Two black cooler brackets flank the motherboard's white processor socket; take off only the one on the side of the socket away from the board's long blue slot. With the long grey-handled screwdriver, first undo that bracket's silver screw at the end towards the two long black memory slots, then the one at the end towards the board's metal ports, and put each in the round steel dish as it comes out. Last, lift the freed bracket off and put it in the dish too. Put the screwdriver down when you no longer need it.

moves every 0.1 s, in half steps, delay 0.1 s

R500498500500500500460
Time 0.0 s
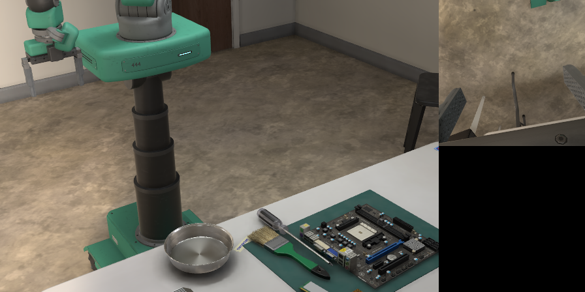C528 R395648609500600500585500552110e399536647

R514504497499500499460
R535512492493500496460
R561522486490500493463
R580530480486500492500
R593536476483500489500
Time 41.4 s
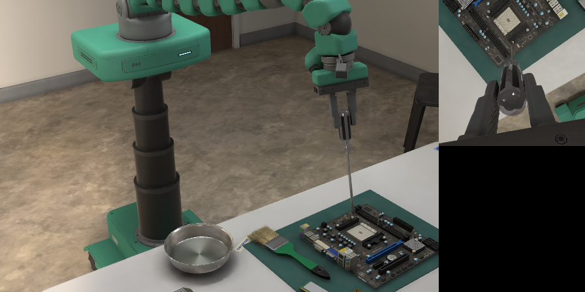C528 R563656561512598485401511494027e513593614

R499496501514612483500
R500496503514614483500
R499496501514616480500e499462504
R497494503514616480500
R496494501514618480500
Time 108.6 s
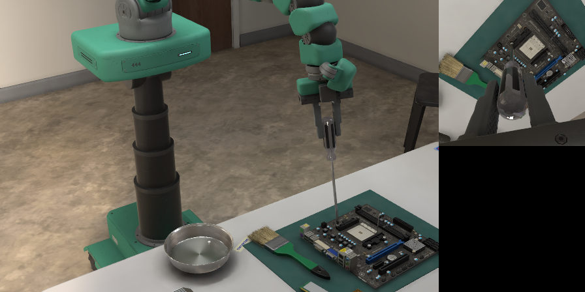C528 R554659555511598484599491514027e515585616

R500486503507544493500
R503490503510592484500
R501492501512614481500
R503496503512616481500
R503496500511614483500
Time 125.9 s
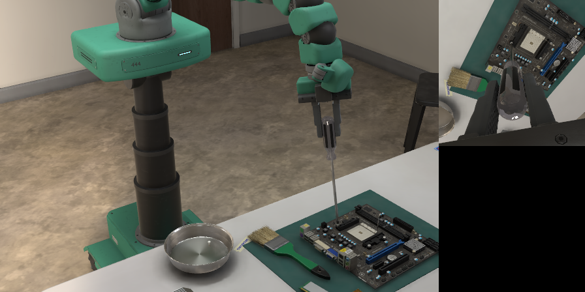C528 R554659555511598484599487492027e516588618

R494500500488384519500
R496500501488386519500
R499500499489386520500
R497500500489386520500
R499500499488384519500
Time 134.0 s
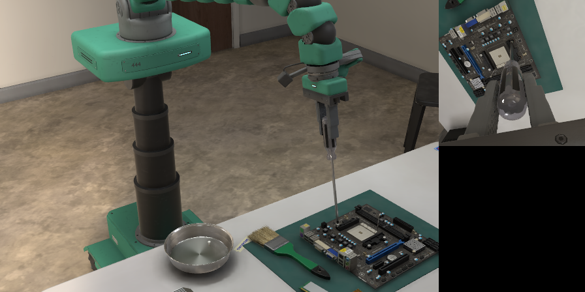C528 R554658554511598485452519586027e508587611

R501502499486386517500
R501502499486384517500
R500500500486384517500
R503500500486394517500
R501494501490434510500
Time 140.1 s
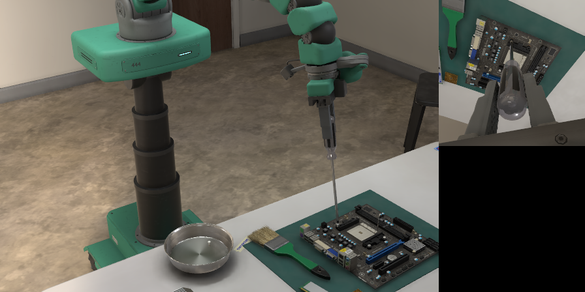C528 R554658555512598484525512596027e510583613

R501500499486386520500
R500500497486384520500
R501502499486384520500
R500500500485386519500
R501500499486386517500
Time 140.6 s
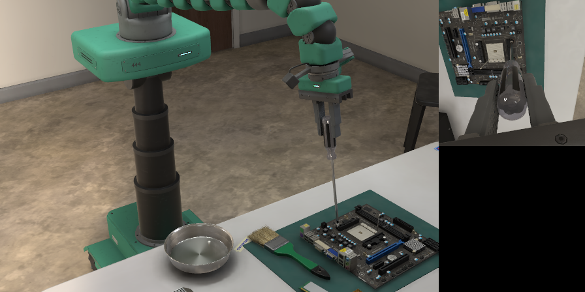C528 R554658554511598485426518565027e507592610

R500500500486386517500
R503500500486394517500
R501494501490432510500
R500488500497482500500
R500486500504542490500e494498497
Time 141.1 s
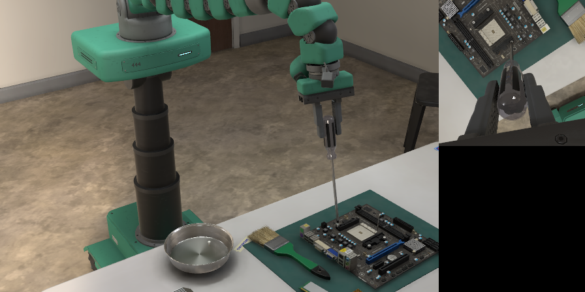C528 R554658555510598485403507478027e507595610

R499488501510588484500
R500494503514608483500
R499494501515612481500
R499496501512612481500
R497496500512616481500
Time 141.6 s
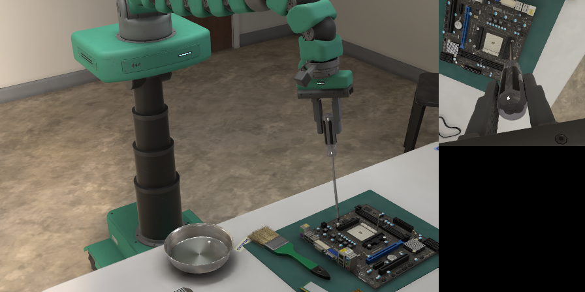C528 R554657555511598485415517549027e506593610

R500494503514616480500
R499494501514618480500
R496498501512618481500
R500494503512618481500
R499496504512618481500
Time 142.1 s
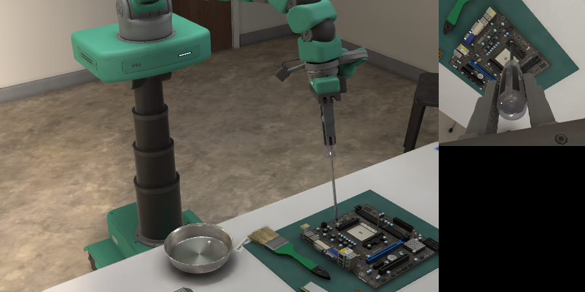C528 R553657554511598485508514599027e509585612

R499494501512618481500
R500494500512618481500
R499496501512616481500
R500494503512616481500
R500494503512618481500
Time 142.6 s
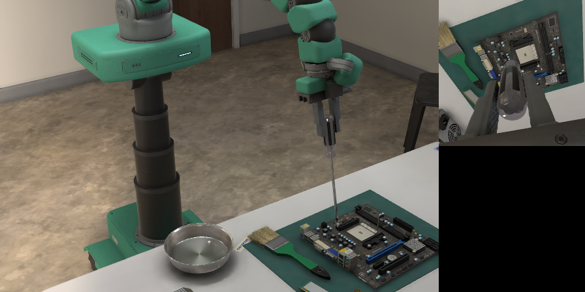C528 R553657555512598485592495538027e513584614

R499498501512618481500
R499498504512618481500
R500496503514616483500
R501496501512612484500
R501500501512602484500
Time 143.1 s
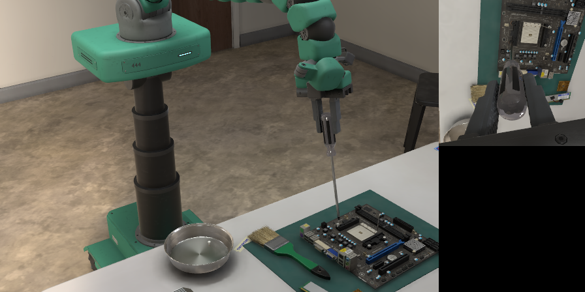C528 R554656555512598485573481435027e516590618

R500496503511592486500
R497498500508574489500
R500496503506554491500
R500496503503530494500
R499496501501512499500
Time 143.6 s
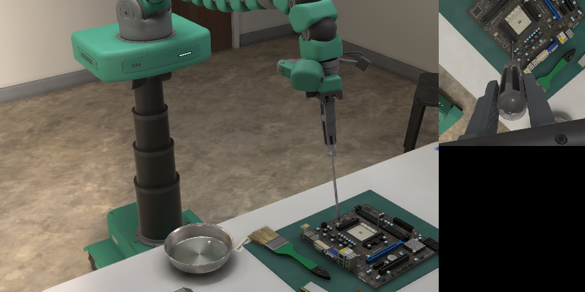C528 R554657555511598484505484401027e517594618

hold
hold
R497498500
R496500499
R497502500
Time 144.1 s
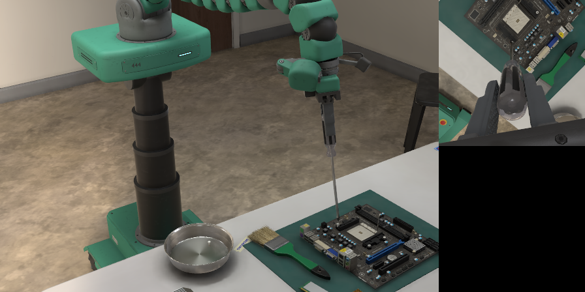C528 R554657555511598484500484401027e517594618

R499502501
R500502500
R500500500
hold
hold
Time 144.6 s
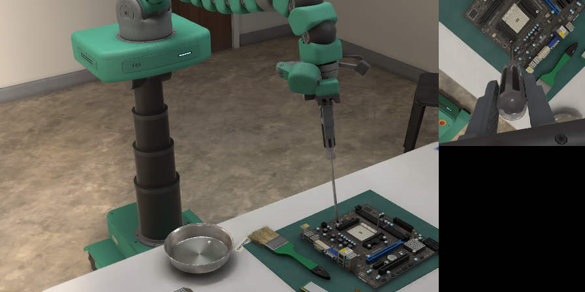C528 R553658554511598484500484401027e517595618

Re501514499
Re500526497
Re500534494
Re496534493
Re494534489
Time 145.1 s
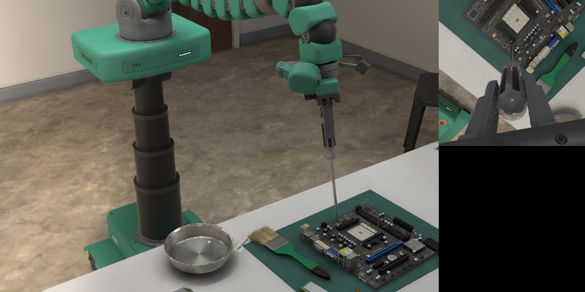C528 R554658554511598484500484401027e517599617

Re491528489
Re491528486
R500500500
Re494518492
Re493516490
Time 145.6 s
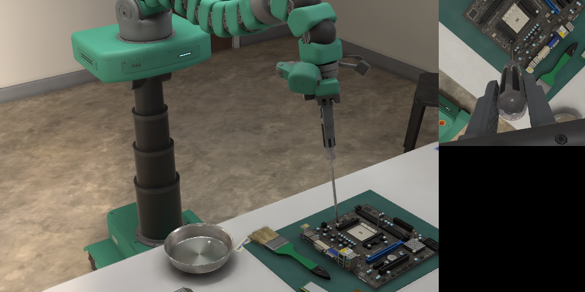C528 R553658555511598484500484401027e516607615

R499498501
Re493512490
hold
R499498501501500499500
Re491504492
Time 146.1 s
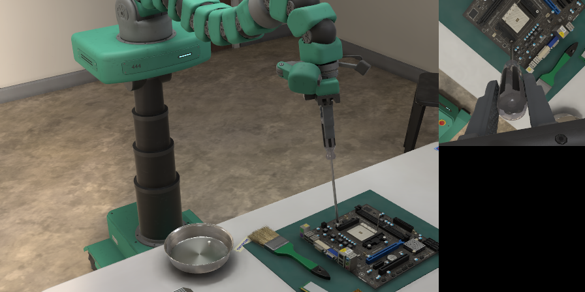C528 R553658555511598484500484401027e514610613

hold
hold
R501498501501500499500
Re489494492
hold
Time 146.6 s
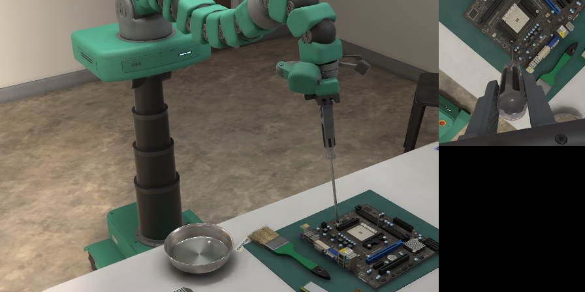C528 R553658555511598484500484401027e513611612

Re486494495
hold
Re486490495
Re486488495
Re483484495
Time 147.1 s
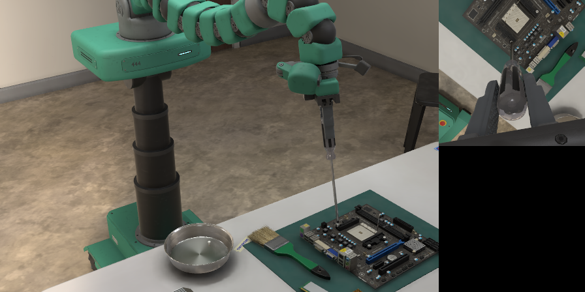C528 R554658554510598484500484401027e511608611

Re481476493
R503496500e483470492
Re483470495
Re487466493
Re490464496
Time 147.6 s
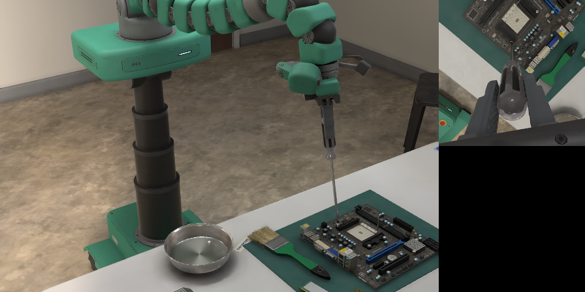C528 R553658554510598484500484401027e507602610

R500498503e491466494
Re496468499
Re500466503
R500498500e506470503
Re509478503
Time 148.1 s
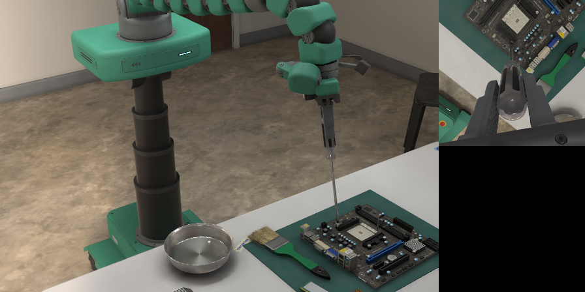C528 R553658554511598484500484401027e506592610

Re509482503
R501498501501500499500e510484504
R501498501e511488503
Re510488504
hold
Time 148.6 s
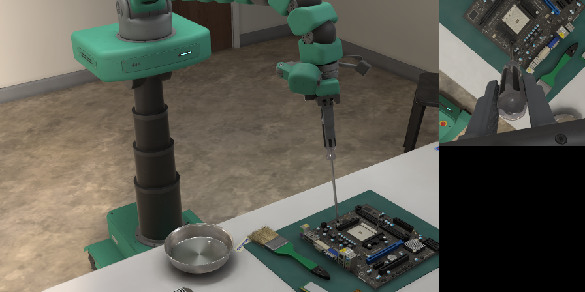C528 R553658554511598484500484401027e509586611

Re507492504
hold
Re511502505
hold
R501498501
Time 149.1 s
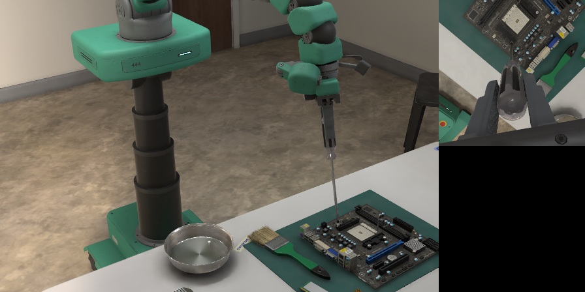C528 R553658554511598484499484401027e511584613

Re510508504
hold
Re510510510
hold
Re511520505
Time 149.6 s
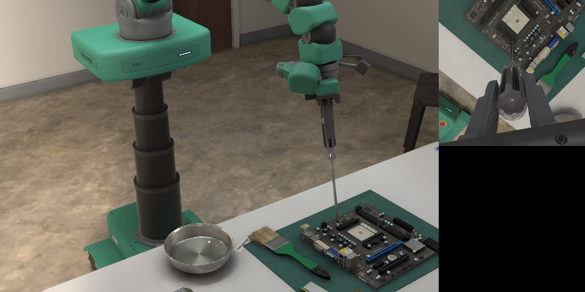C528 R553658554512598484500484401027e513584615

R500498500
Re507524507
Re510526507
Re510530507
Re507534504
